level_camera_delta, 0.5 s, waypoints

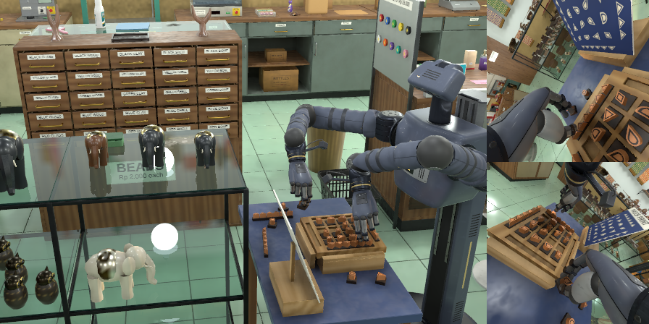R 209 929 1756, 0 100 0, 16 0 -99, 9, tips 16 34 124, 24 57 126, 7 58 125, -10 42 56, -22 42 51. L 373 933 1538, 22 97 -4, 16 1 99, 18, tips 15 -30 124, 24 -63 125, 6 -63 125, -10 -41 63, -22 -40 57. Camera 1828, 0 41 91, 100 0 0

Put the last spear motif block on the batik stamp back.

R536492461499543500491t501512496i498494498m500496498r500501500l500500500 L521509461503535510499t500500500i500500500m500500500r500501503l501500501
